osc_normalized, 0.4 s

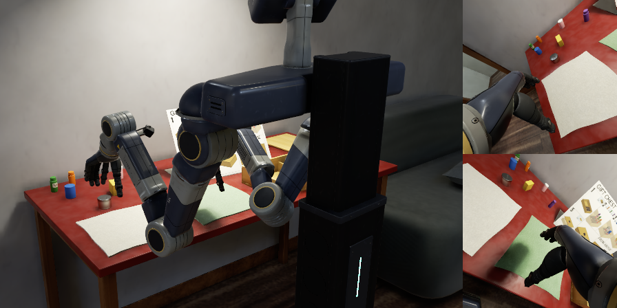R 461 -79 877, 0 0 -100, 100 0 0, 96, tips 15 -12 123, 21 106 124, 4 106 125, -13 107 122, -28 104 102. L 503 247 932, 0 0 -100, -100 0 0, 96, tips 15 12 123, 21 -106 124, 4 -106 125, -13 -107 122, -28 -104 102. Base. Camera -694 794 1452, 73 -61 -31, -64 -77 0

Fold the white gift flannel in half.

[0.002, 0.000, -0.001, 0.000, 0.000, 0.000, -1.00, 0.000, 0.000, 0.000, 0.000, 0.000, 0.000, 0.000, 0.000, 0.000, 0.000, 0.000, 0.000, 0.000, 0.000, 0.000, 0.002, 0.000, -0.001, 0.000, 0.000, 0.000, -1.00, 0.000, 0.000, 0.000, 0.000, 0.000, 0.000, 0.000, 0.000, 0.000, 0.000, 0.000, 0.000, 0.000, 0.000, 0.000, 0.067, 0.184, -0.058]
